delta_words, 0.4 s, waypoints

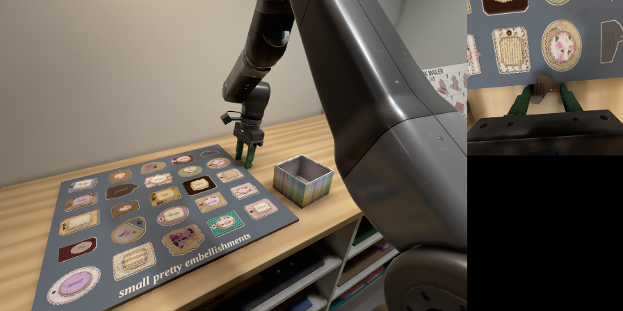R 27 388 654, -17 98 -9, -47 0 88, 53. Base. Camera 403, -1 49 87, 100 1 0

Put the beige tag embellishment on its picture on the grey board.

R right 1 tipaway 0 close 6 B500500500
